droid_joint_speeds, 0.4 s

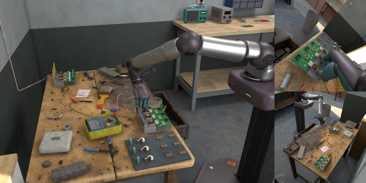R joints 6 78 -49 62 -106 -95 25, 555 -172 57, 0 0 -100, -12 99 0, 4, tips 15 33 124, 16 58 125, 7 45 64, -10 42 57, -22 42 52. Torso joints 692. Base. Camera 860 867 714, -22 -86 -46, -97 25 -1

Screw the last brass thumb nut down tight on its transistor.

[0.00, 0.00, 0.00, 0.00, 0.00, 0.00, 0.00, 0.96, -0.028, 0.006, 0.000, 0.029, -0.005, 0.000, 0.000, 0.000, 0.007, 0.000, -0.001, 0.006, 0.002, -0.002, 0.007, 0.000, 0.000, 0.000, 0.000]
